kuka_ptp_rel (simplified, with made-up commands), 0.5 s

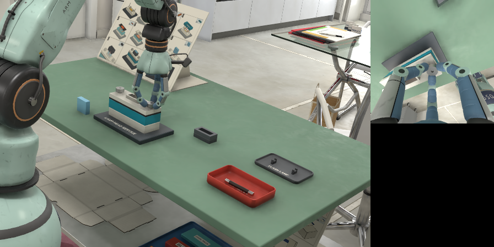R joints -15 24 100 -4 46 167, 467 131 81, 0 0 -100, -87 -50 0, 19, tips 0 -17 147, 15 9 147, -16 9 147. Torso joints 230. Base. Camera -503 -867 629, 68 61 -40, 70 -71 10

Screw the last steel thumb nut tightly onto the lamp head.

PTP_REL {A1 -0.08, A2 -0.16, A3 0.16, A4 -0.19, A5 0.00, A6 -32.19}
GRIP(29.0)
SET_thumb({thumb_x 0.0, thumb_y -13.5, thumb_z 2.9})
SET_index({index_x 13.9, index_y 8.3, index_z 4.0})
SET_middle({middle_x -13.1, middle_y 9.0, middle_z 4.1})
